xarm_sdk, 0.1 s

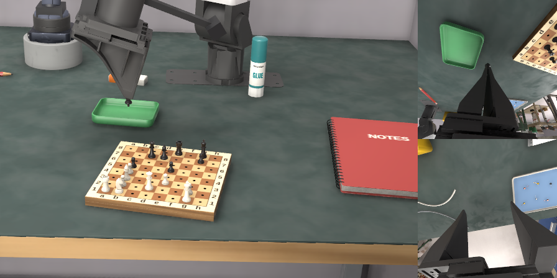R 398 -293 120, -3 2 -100, 3 100 1, 75. L 287 156 64, 2 -27 -96, 100 0 3, 3. Camera 1183 220 423, -90 5 -43, 3 100 5
right.set_servo_cartesian([398.3, -292.6, 119.6, 179.1, -1.6, 178.4])
right.set_gripper_position(850)
left.set_servo_cartesian([287.4, 155.7, 64.0, 178.5, 15.6, 89.6])
left.set_gripper_position(29)

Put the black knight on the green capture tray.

left.set_servo_cartesian([248.5, 158.3, 57.3, 179.4, 14.9, 86.9])
left.set_gripper_position(0)
